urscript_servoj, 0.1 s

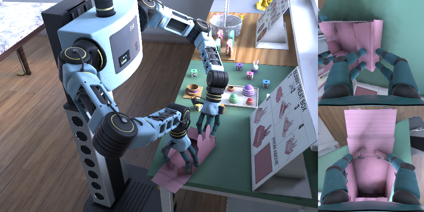R joints 73 41 -111 116 63 -68 -84, 346 -123 782, 0 0 -100, -97 24 0, 76, tips 19 -49 134, 19 43 135, -19 65 130, -19 -65 130. L joints 53 40 -83 101 76 -58 -47, 404 41 796, -5 -45 -89, 22 87 -44, 19, tips 19 18 131, 19 -17 131, -19 -20 131, -19 18 131. Torso joints 713. Base. Camera 647 -873 1648, -35 72 -60, 92 39 -7
servoj([1.2815, 0.7114, -1.9313, 2.0186, 1.1072, -1.1945, -1.4659]) # right
rq_move(81) # right
set_thumb([0.019, -0.049, 0.134]) # right
set_index([0.019, 0.043, 0.135]) # right
set_middle([-0.019, 0.065, 0.130]) # right
set_ring([-0.019, -0.065, 0.130]) # right
servoj([0.9216, 0.6943, -1.4445, 1.7607, 1.3238, -1.0050, -0.8261]) # left
rq_move(212) # left
set_thumb([0.019, 0.018, 0.131]) # left
set_index([0.019, -0.017, 0.131]) # left
set_middle([-0.019, -0.020, 0.131]) # left
set_ring([-0.019, 0.018, 0.131]) # left
set_torso([0.713])
set_base([0.000, 0.000, 0.0000])

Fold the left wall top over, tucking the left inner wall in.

servoj([1.2808, 0.7093, -1.9311, 2.0147, 1.1107, -1.1944, -1.4689]) # right
rq_move(88) # right
set_thumb([0.019, -0.048, 0.134]) # right
set_index([0.019, 0.040, 0.135]) # right
set_middle([-0.019, 0.028, 0.135]) # right
set_ring([-0.019, -0.028, 0.135]) # right
servoj([0.9517, 0.6658, -1.5180, 1.8704, 1.0130, -1.0668, -0.5592]) # left
rq_move(210) # left
set_thumb([0.019, 0.017, 0.130]) # left
set_index([0.019, -0.018, 0.132]) # left
set_middle([-0.019, -0.019, 0.132]) # left
